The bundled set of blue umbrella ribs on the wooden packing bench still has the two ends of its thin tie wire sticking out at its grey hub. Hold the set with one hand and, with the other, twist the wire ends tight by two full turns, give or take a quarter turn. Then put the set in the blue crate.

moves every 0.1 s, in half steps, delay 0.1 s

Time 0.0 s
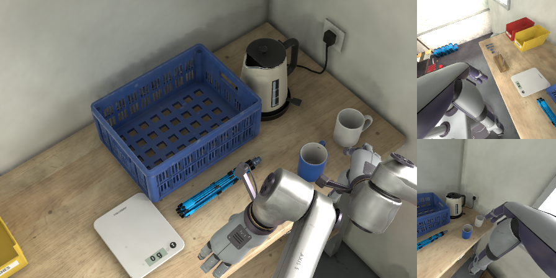C554 R573770423478593529548485586105t516488636i528615637m506616638r482616634 L513776390501591541573472562106t517512636i528385637m506384638r482384634

hold
Rm500498500
Rm500480500r501490502
Rm500458495r504459498
Rm500436476r506431479
Rm500442461r505432459
Rr503460464
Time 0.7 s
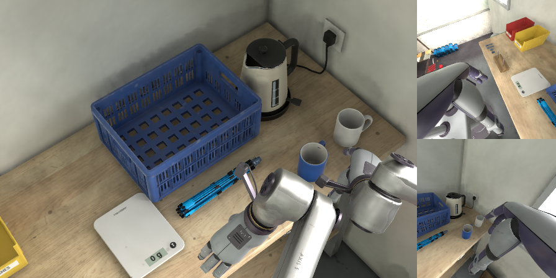C554 R573770423478593529548485586083t516488636i528615637m505559625r487559625 L513776390501591541573472562106t517512636i528385637m506384638r482384634

Rr501484475
Rr500495488
Ri500499500r500497492 Li500501500r500501500
R498502504504498499500t500506501i499494501 L495504504500502497500t500494501i499506501m500506500r501506500
R493506510509498498500t500511501i499488501 L490508510501506492500t500489501i499511501m500512500r501512500
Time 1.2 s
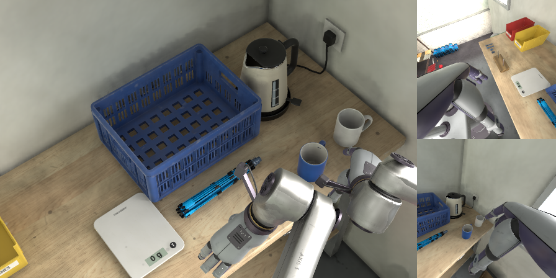C554 R573770423478593529548484586071t517488636i528614638m505537599r489531589 L512776390501591541573472562106t517512636i528386637m505385638r482385634

R487512520516496498500t500512501i499486501 L485514516502512486500t500488501i499513500m500512500r501512500
R483516528522492499500t500512500i499489500 L480520523501516482500t500488500i499511500m500512500r501512500
R483518530526488498500t500510498i499490496 L475524526503520478500t500496500i500501500m500501500r500505500
R481522534530486497500t500510492i499490489 L474526529506524475500t500483500i499508501m500506500r500505500
R481524534532484499500t500511484i499488480 L475526526506526475500t500497500i500503500m500504500
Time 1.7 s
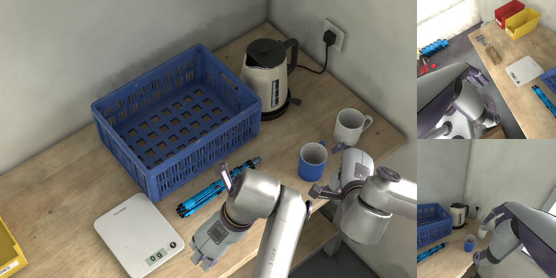C554 R569774430477586545541467585042t517507636i527595636m506537599r489531588 L508781395522589541576458550081t517496637i527399638m506399638r484400634

R481524534530480500500t500512482i499488480 L474528529509528478500t500489500i500506500
R482524536528478501500t500512486i499489487 L474528529512528479500t501478497i499513499m500509499
R480526537528476501500t500511491i499490494 L478526527514528479500t500505500i500499500m500501500
R480528540526474501500t500510495i499491498 L478526527516528481500m500498500
R480530540521472502500t500511497i499489499 L478528527518528484500
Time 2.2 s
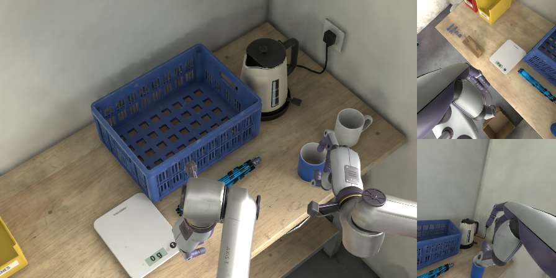C554 R562781442464570562522442579012t517527614i525575614m505537599r489531588 L502789404553575539574437522066t517488637i526406639m506405638r484403634

R481532544516470501500t500507499i500495500 L480530527521526484500
R479534546513466500500t500501499i500495500 L479528526522526486500
R479536548507464500500t500499500 L480528527523526490500
R480536547500466497500t500501500 L482528526524524492500
R482536546494468495500t500503500 L483528528527524492500
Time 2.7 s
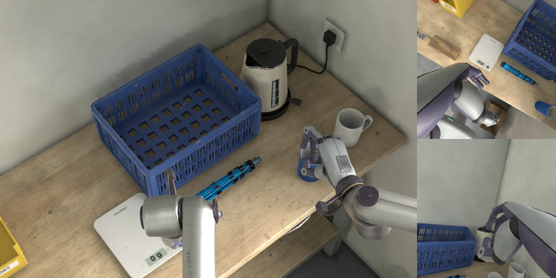C554 R556790453447565555500435576003t517532613i525567614m505537599r489531588 L498796411570561537568427492074t517494637i527404639m506403638r484403634

R481534544490468493500t500501499i500498499m500499499 L483530528529522496500
R481532544488468491500t500503499i499495498m500498496r500499496 L484532529530520500500
R481532542486470488500t500500499i500499500m500500499r500500501 L485532526531520502500
R483534540485472486500t500503499i500498499m500500498r500499499 L486534528531518504500
R483532538484474485500t500500501i500503502m500501502r500500502 L486532528533514508500
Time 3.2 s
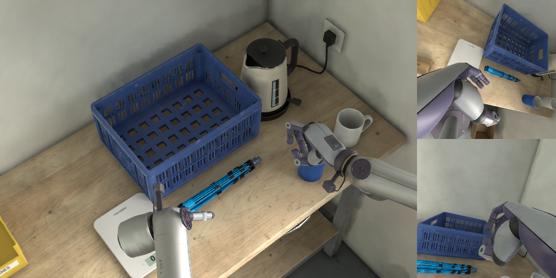C554 R550800463441575529470446579000t517535612i524564613m506536597r489530587 L494804418579549536561433458074t517494637i527404639m506403638r484403634

R482532536484478482500 L489532528532512513500
R482532533483480478500r500501501 L489534528532510516500
R482534533484482475500i500501500 L490536530530508517500
R483534530484484475500 L492534529528506521500
R482536529484486472500 L494534529526504525500
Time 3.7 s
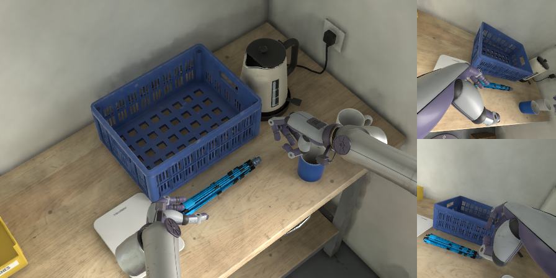C554 R546810472454589505445468577000t517536613i524566614m505536598r489531588 L491813427577548542563458435074t517494637i527404639m505403638r484403634

R482536529486488471500 L496536531523502528500
R480538527486490471500 L497536530520500530500
R481538524487494470500 L499536528520500533500
R481540524488496467500 L500536530515498534500
R481544524489498466500 L500538530511496534500
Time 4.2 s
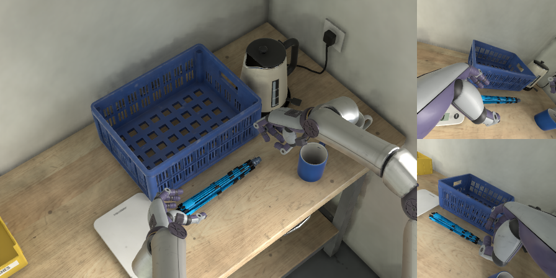C554 R542820478481597488433496574000t517536613i524566614m505536598r489531588 L489823435562559552569491428074t517494637i527404639m505403638r484403634

R482546523492502466500 L503538530508498537500
R483546520494504465500 L503538530505498536500
R483548520493504468500 L506540535503496538500
R483550518495506474500 L506542535500494537500
R486552518496504481500 L508542534496496535500
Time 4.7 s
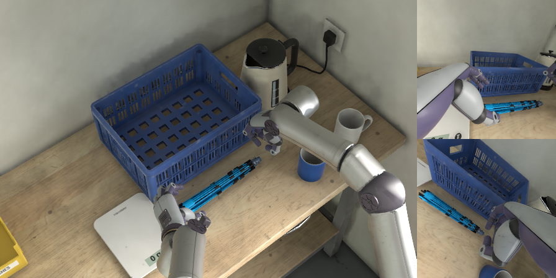C554 R538835484514597479439525575000t517536613i524566614m505536598r489531588 L489836445534575557569522430074t517494637i527404639m505403638r484403634

R488552514494502489500 L510542533496496531500
R492548513496502495500 L511544534496498521500
R493536510498502497500 L511546534496500508500
R495522506 L506540528496500501500
L507532522
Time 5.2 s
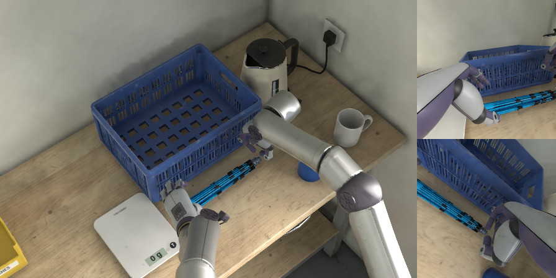C554 R536845487519595475442531575000t517536613i524566614m505536598r489531588 L491847453522581554565529430074t517494637i527404639m506403638r484403634

R500502500 L505520514
hold
hold
hold
R500506497 L505508506t500499499i500501499m500503500r500503500
R502514496 L507516512t500497499i500502499m500505500r500505500
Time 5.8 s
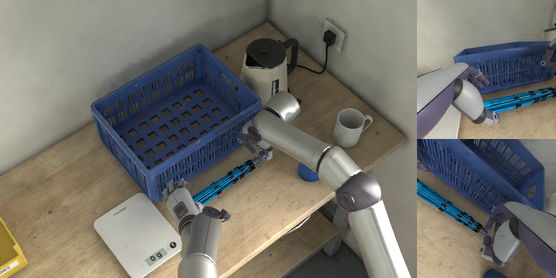C554 R536846487519595476442531575000t517536613i524566614m505536598r489531588 L492850456522582554565529430074t517494637i527404639m505403638r484403634

R503518498 L510526517t500496500i500503500m500505500
R502516499 L511530522t500498500i500501500m500501500r500503500
R500510500 L511530522t500491500i500506500m500502500r500502500
R500504500 L508526517t500498500i500502500
L505518514t500495500i500503500m500503500
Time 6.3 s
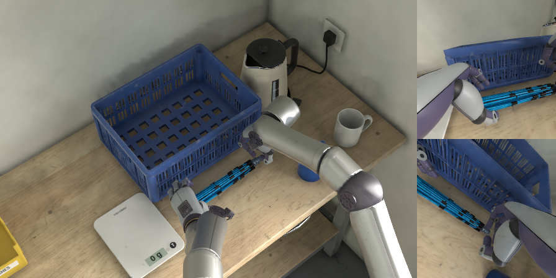C554 R536849487519595476442531575000t517536613i524566614m506536598r489531588 L494857460522582554565529430065t517489637i526407638m506408638r485408634

L504514509t500502500i500500501m500501500
L501506504i500501500
hold
hold
Li500499500
Lt500497500i500503500m500503500r500503500
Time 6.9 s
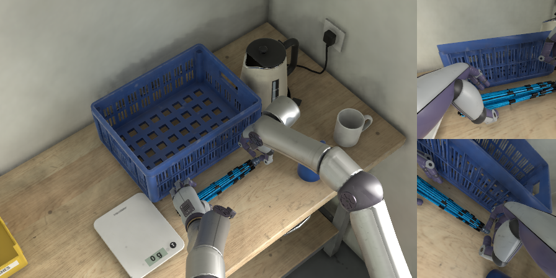C554 R536850487519595476442531575000t517536613i524566614m506536598r489531588 L495860462522581554565529430062t517488637i526410638m506410638r485409634

Lt500495500i500505500m500505500r500505500
Lt500495500m500505500r500505500
Lt500495500i500505500m500505500r500505500
Lt500496500i500505500m500505500r500505500
Lt500496500i500505500m500505500r500505500
Lt500496500i500505500m500505500r500505500
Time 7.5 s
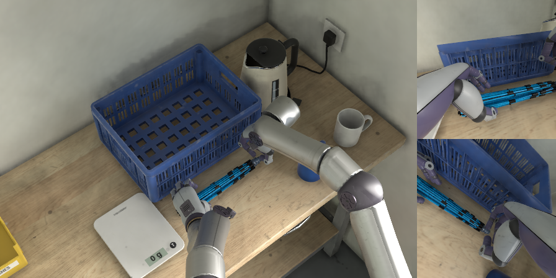C554 R536850487519595476442531575000t517536613i524566614m506536598r489531588 L495860462522581554565529430048t517481637i525417638m506417638r485416634

Lt499496500i500505500m500505500r500505500
Lt499496500i500505500m500505500r500505500
Lt500501500i500505500m500501500r500505500
Li500505500r500500499
Li500505500m500499500r500499500
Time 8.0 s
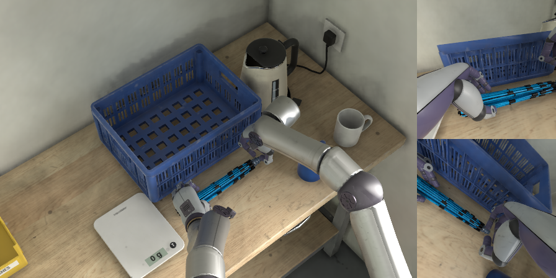C554 R536850487519595476442531575000t517536613i524566614m505536598r489531588 L495860462522581554565529430039t517479637i525425638m506423638r486422634

Li500505500
Li500505500
Lt500497500i500501500m500501500r500501500
Lt500486498i500506498m500504499r500503499
Lt501476495i499512496m500507498r500504499
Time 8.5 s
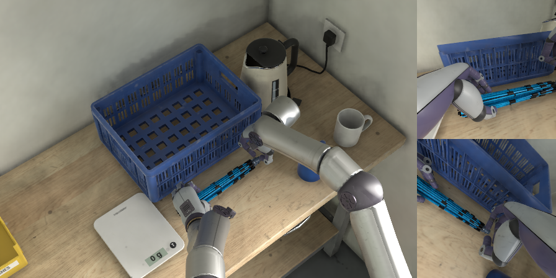C554 R536850487519595476442531575000t517536613i524566614m505536598r489531588 L495860462522581554566529430036t517478637i524430638m505423638r486422634

Lt502471492i499516494m500509497r500505499
L500500500500502500500
R502502493500504500500 L502500499500506500500t502471492i499518494m500510497
R508502487500508500500 L504500495500510500500
R511502482500514500500 L504500492500518500500
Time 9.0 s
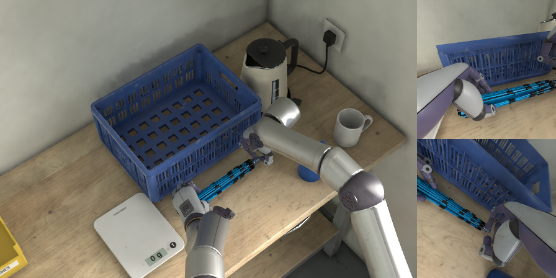C554 R537850486519595475443531576000t517536613i524566614m506536598r489531588 L495860462523581553563529428032t517476637i524431638m505424638r486423634

R512504479500518500500 L504502492500524500500r500504499
R512504476500522500500 L501502492498526501500
R515504476500524500500 L504502492498524501500t501467490i498519493m500510497r500504499
R513504478500524500500 L502502493500522500500t501464487i498521491m500511496r500504499
R513504480500522500500 L504502495500518500500t501461486i498523491r500505499
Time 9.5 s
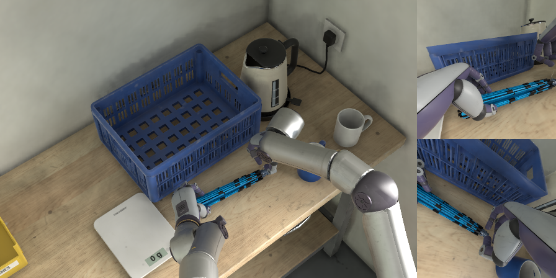C554 R540851479513595472459531586000t517536613i524566614m505536598r489531588 L497860460534582546546529416032t518476637i524431638m505425638r486424634

R513504480500516500500 L504502495500514500500
R511504482500512500500 L504502495500510500500
R508504481500508500500 L502502496500506500500
R509502486 L502502499
R506502491
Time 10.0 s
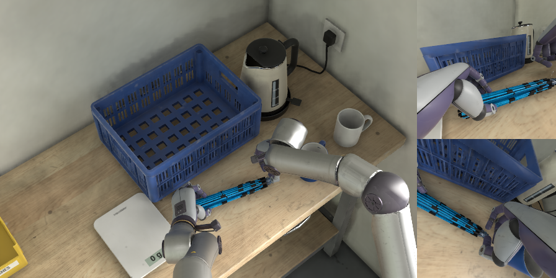C554 R543852474510595471470531590000t517536613i524566614m505536598r489531588 L498860458538582543537529412031t518475637i524431638m505425638r486424634

hold
R500500500
hold
hold
R498508514500516500500 Lt500462486
R498514524500532500500
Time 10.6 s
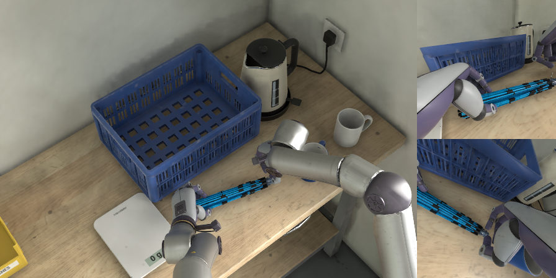C554 R544852474509595471472531591000t517536613i524566614m506536598r489531588 L498860458538582543537529412031t518476637i524431638m505425638r486424634

R499520518500538500500
R500520507500534500500
R500520500500520500500
R502516499t500503500i500497500
R500508500500502500500t500505500i500495500
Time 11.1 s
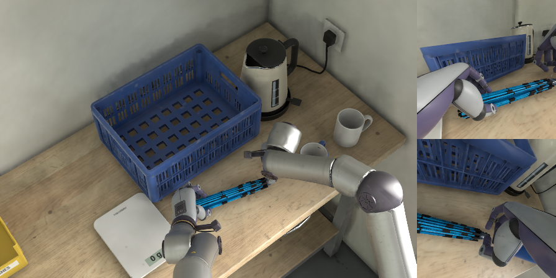C554 R543858477501595469497531595000t517536613i524566614m506536598r489531588 L498860458538582543537529412031t518475637i524431638m506425638r486424634

Ri500495500 Lt499462486
Rt500503500i500495500
R500500500i500495500
Rt500502500i500495500
Rt500498500i500500499
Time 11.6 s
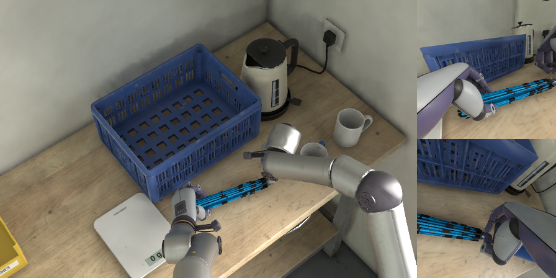C554 R543858477501595469497531595000t517541613i524558614m506536598r489531588 L498860458538582543537529412031t518475637i524431638m506425638r486424634

Rt500500499i500499499m500499499r500499499
R500500500500498500500t501502497i500498497m500498495r500498495
R500500500500484500500t501507496i500493496
R498500501500468500500m500498495r500499495
R498500501500448500500m500498495r500499495
R497500502500432500500t501506497i500496498m500498495r500499495 Lt498462486
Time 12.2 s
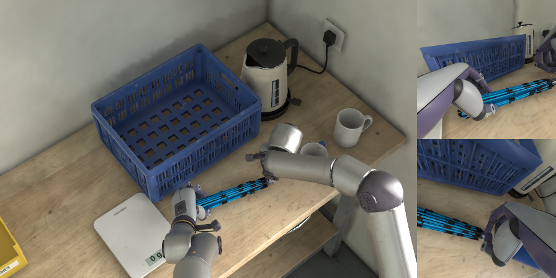C554 R543858477505595469485531594000t518543611i523554612m505534593r489529583 L498860458538582543538529412031t518475637i524431638m506425638r486424634

R497500502500420500500m500498495r500499495
R497502500500412500500t500506497m500499495r500499495
R497502500500406500500m500499495r500499495
R497502500499406498500m500499495r500500495
R498502497499402498500i500495498m500499495r500500496
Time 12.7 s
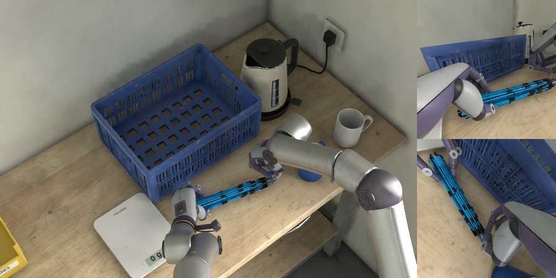C554 R543858477525595482425531558000t518543612i523554612m506532585r489527575 L498860458538582543538529412031t518475637i524431638m505425638r486424634

R498504497499396498500
R498504497497394500500t501507496m500501497r500500498
R499504496497394500500
R501504494497394500500
R501504494499394498500
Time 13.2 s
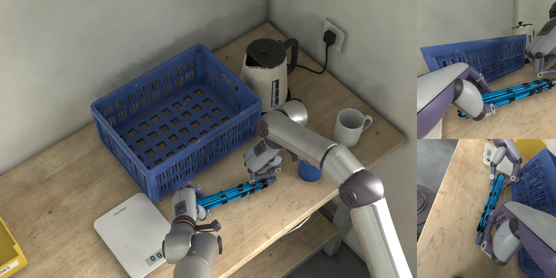C554 R542857478529595511410531470000t518543613i523554613m506532579r489528570 L498860458538582543538529412031t518475637i524431638m506425638r486424634

R504504495499394498500
R504504495498394497500 Lt497462486
R504504495499394496500
R505504496500394497500
R505504496499402496500
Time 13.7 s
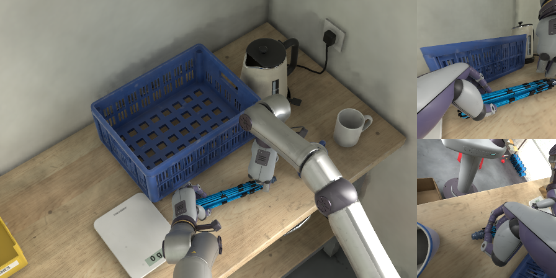C554 R542857477503595531487532406000t518543613i523554613m506532579r489528570 L498860458538582543538529412031t518475637i524431638m506425638r486424634

R506504498499414496500
R504504499499430498500
R503504500500448497500
R502504499500468497500
hold
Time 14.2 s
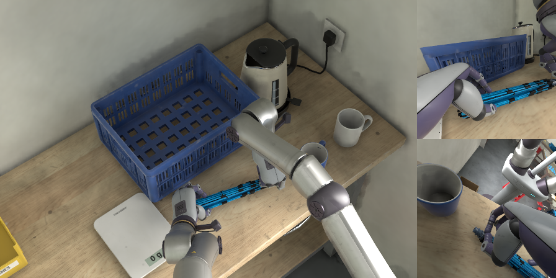C554 R542857477484595527545531417000t518543612i523554613m505532579r489528570 L498860458538582543538529412031t517475637i524431638m505425638r486424634

hold
hold
R500500500500500500500
hold
hold
hold
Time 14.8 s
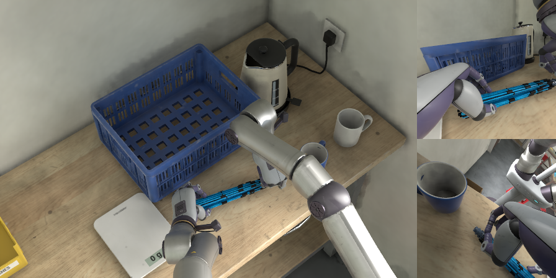C554 R542857477483595526550531419000t518543613i523554613m505532579r489528570 L498860458538582543538529412031t517475637i524431638m505425638r486424634

R500502500t500505497i500497498
R500502500500502497500t500501500i500499500
R500500500t500499500i500501500
R500496500500506500500t500498500i500502500
R498488501500518500500t500497501i500503500
R498482501500534500500t500493500i501510501m500501509r500501508
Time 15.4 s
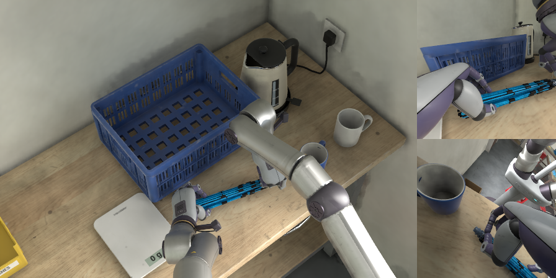C554 R542857477485595527547531417000t517541613i523555613m506532579r489528570 L498860458538582543538529412031t517475637i524431638m505425638r486424634

R498486501500556500500t500494501i501510501m500502510r500501511
R498490501500578500500t500497500i501508501m500503510r500501512
R497496502500594500500m500503510r500502510
R498498504500602500500m500502508r500502507
R498500504501606502500m500501507
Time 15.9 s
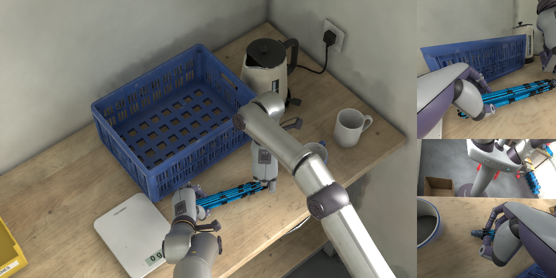C554 R542854477506595531484531406000t517536613i524566614m505535594r489529585 L498860458538582543538529412031t517475637i524431638m505425638r486424634

R498500504501606502500m500501503r500501502
R499498506500606503500m500501502
R499498506500604503500
R501498504501604502500
R501498504501606502500
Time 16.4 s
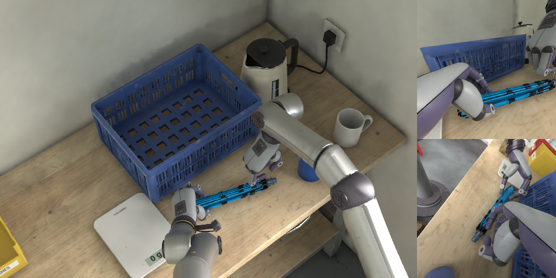C554 R542854478529595511413531463000t517536613i524566614m505536598r489531588 L498860458538582543538529412031t517475637i524431638m506425638r486424634

R504498505501606502500
R505498504503604500500
R504498502503600500500
R503498500503596500500
R503498500503594500500
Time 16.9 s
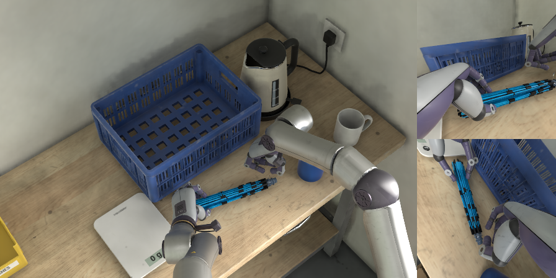C554 R543854477526595482421532553000t517536613i524566614m505537599r489531588 L498860458538582543538529412031t517475637i524431638m505425638r486424634

R503498500503594500500
R504500499503592500500
R502500499503588500500
R502500499500574500500
R502500499500554500500
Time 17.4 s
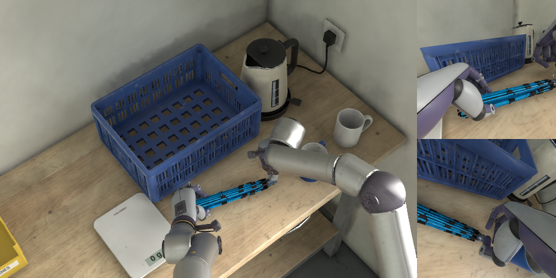C554 R543853477502595469494531595000t517536613i524566614m506537599r489531588 L498860458538582543538529412031t517475637i524431638m505425638r486424634

R500500500502532499500
hold
R500500500500502500500
hold
hold
hold
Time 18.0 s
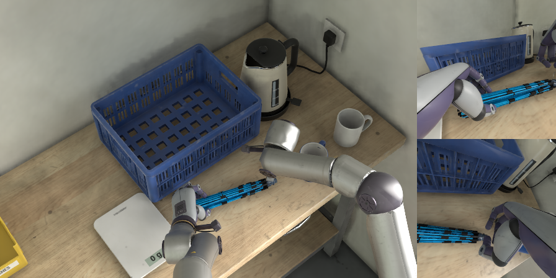C554 R543853477497595469508531595000t517536613i524566614m505537599r489531588 L498860458538582543538529412031t517475637i524431638m506425638r486424634

R502504496
R501508492
R501512494
R499516498
R500518500
R500516500t500503500i500497500
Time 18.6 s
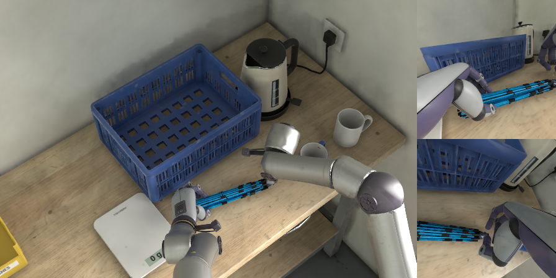C554 R543856476497595469508531595000t517536613i524566614m506537599r489531588 L498860458538582543538529412031t517475637i524431638m505425638r486424634

R500508500t500505500i500495500
Ri500495500
R500500500i500495500
Ri500495500
Rt500497500i500495500
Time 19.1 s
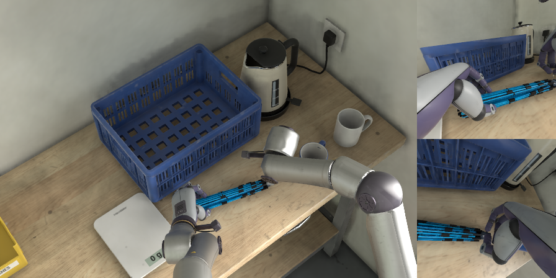C554 R543858476497595469508531595000t517540613i524561614m505537599r489531588 L498860458538582543538529412031t517475637i524431638m505425638r486424634

Rt500499499i500500499
Rt500503498i500497498m500499497r500499498
R500500500500498500500t500505498i500497498m500498495r500498495
R500500500500484500500t500501501i500499501m500500501r500500501
R500500503500468500500t500501500i500501501m500501502r500501502
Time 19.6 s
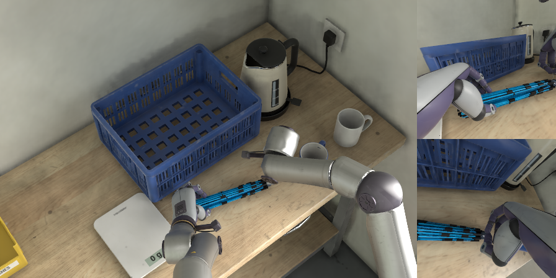C554 R543858476497595469508531595000t517541612i523555613m505536596r489530586 L498860458538582543538529412031t517475637i524431638m505425638r486424634

R498502504500446500500t501503498i500498498m500500499r500500499
R497502502500428500500t501502498i500499498m500498495r500499495
R496500501500418500500t501503499i500497499m500498495
R496500501500412500500t500503499m500498495r500499495
R497500500500408500500t500504499i500497499m500498495r500499495
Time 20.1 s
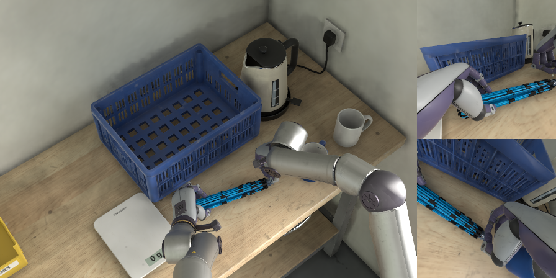C554 R543858476514595472457531585000t518543612i523555612m506534593r489529583 L498860458538582543538529412031t517475637i524431638m505425638r486424634

R499502498499406498500t500505498i500497498m500498495r500499495
R499504498499404498500t500506497i500496498m500499495r500499495
R498504497499398498500t500507496i500495497m500499495r500500496
R498504497499392498500m500499496r500500496
R499504496497390500500t500508495i499494496m500500496r500500496
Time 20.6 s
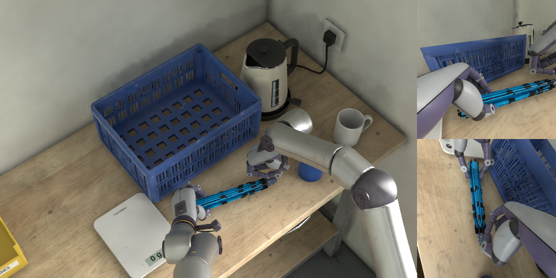C554 R543857477531595495407531519000t518542613i523555613m506532586r489528575 L498860458538582543538529412031t517475637i524431638m505425638r486424634

R501504494497390500500
R501504494499392498500m500500496r500500497
R501504494499390498500
R504504495498392497500
R504504495499392496500
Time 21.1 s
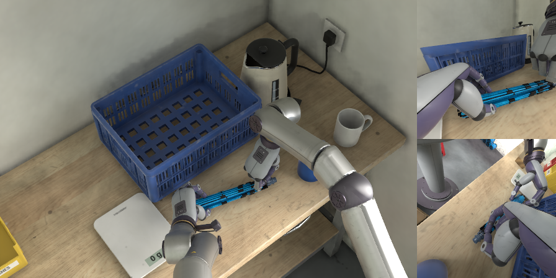C554 R542857477519595524436531429000t518542613i523555613m506532580r489528571 L498860458538582543538529412031t517475637i524431638m506425638r486424634

R504504495499392496500
R504504495498396497500
R503504498498404497500
R503504498500422497500
R502504496500444497500
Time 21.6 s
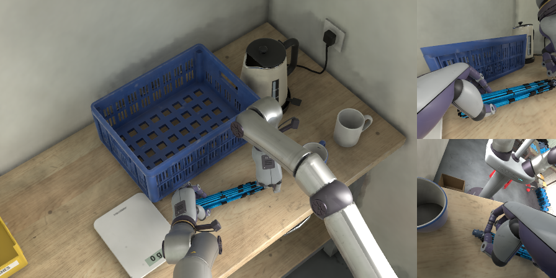C554 R542857476491595530523531408000t518542613i523555613m506532579r489528570 L498860458538582543538529412031t517475637i524431638m505425638r486424634

R500504497500462497500
R500502500500482497500
Ri500495497m500500499
hold
Li498523490m500510497r500506498
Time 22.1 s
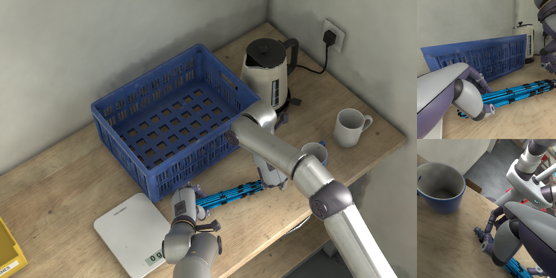C554 R542857476483595526550531419000t517542613i523555613m505532579r489528570 L498860458538582543538529412031t516475637i524431638m506425638r486423634

Rt500505497i500497498
Rt500501500i500499500
Rt500499500i500501500
R499498498502502499500t500498501i500502500
R499492498502510499500t500497500i500503500
R500486500499524498500t500497500i500503500
R498484501499544498500t500494501i501509501m500501507r500500506
R498488501500568500500t500496501m500502512r500501510
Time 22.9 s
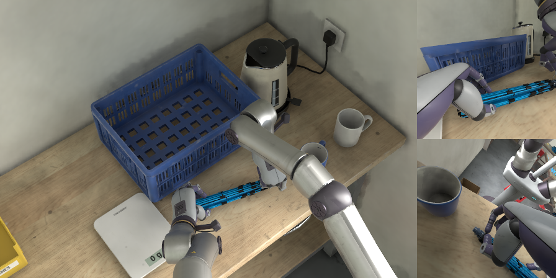C554 R542855476487595528539531413000t518538613i524558613m505532579r489528571 L498860458538582543538529412031t516475637i524431638m505425638r486423634

R498492501500588500500t500498500m500503515r500501512
R498496504500600500500i500502500m500503512r500502510
R498498504500608500500t500501499i500501500m500503508r500502507
R498500504501610502500r500502505
R498498504501610502500m500501502r500501503
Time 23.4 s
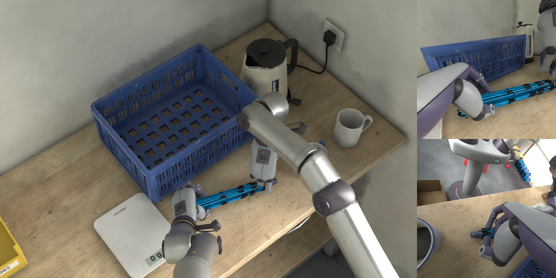C554 R542854476515595528457531416000t518535613i524566614m506536597r489530586 L498860458538582543538529412031t516475637i524431638m505425638r486423634

R499498506501608502500
R499498506501608502500
R502498506501608502500
R504498505501606502500
R505500504502608503500
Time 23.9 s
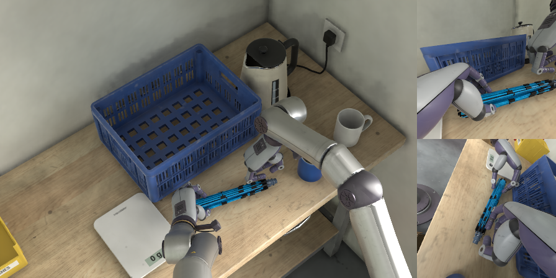C554 R543854477532595501405532494000t518536613i524566614m505536598r489531588 L498860458538582543538529412031t516475637i524431638m505425638r486423634

R504500502502604503500
R503498500501598502500
R503498500502594499500
R503498500502594499500
R504500499503596500500
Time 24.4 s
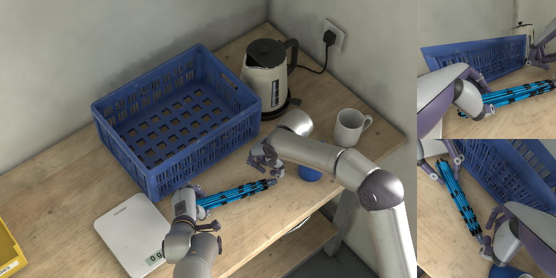C554 R543853476522595477434532568000t518536613i524566614m505536598r489531588 L498860458538582543538529412031t516475637i524431638m506425638r486423634

R503500498503594500500
R503498498502590499500
R502498499502578499500
R502502499502558499500 Lt500462486r500506499
R502502499500532500500
